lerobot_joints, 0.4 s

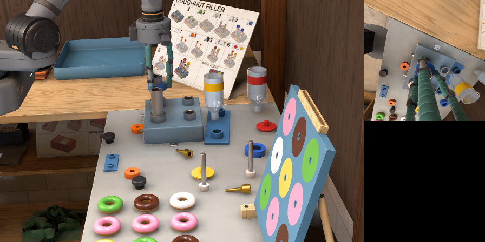R joints 15 -57 38 99 -13 51 -126, 501 220 121, 0 0 -100, 42 91 -1, 56. Torso joints 802. Camera 553 -1496 764, 1 91 -41, 100 -3 -4
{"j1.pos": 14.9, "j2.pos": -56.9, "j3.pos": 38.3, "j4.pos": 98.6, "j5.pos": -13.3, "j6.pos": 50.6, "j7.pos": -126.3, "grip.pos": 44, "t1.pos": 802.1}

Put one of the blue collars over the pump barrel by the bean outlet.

{"j1.pos": 15.9, "j2.pos": -57.9, "j3.pos": 42.8, "j4.pos": 99.6, "j5.pos": -11.4, "j6.pos": 43.8, "j7.pos": -124.3, "grip.pos": 37, "t1.pos": 802.2}
